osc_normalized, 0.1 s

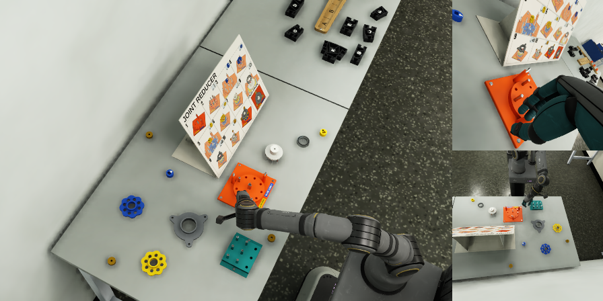R 551 49 101, 1 0 -100, 40 -91 0, 14, tips 13 26 105, 17 53 105, 4 53 106. Base. Camera 342 688 1598, 20 -47 -86, -89 -46 4

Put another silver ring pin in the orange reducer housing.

[-0.067, 0.149, -0.001, 0.000, -0.001, 0.125, 0.64, 0.000, 0.000, 0.000, 0.000, 0.000, 0.000, 0.000, 0.000, 0.000, 0.000, 0.000, 0.000]
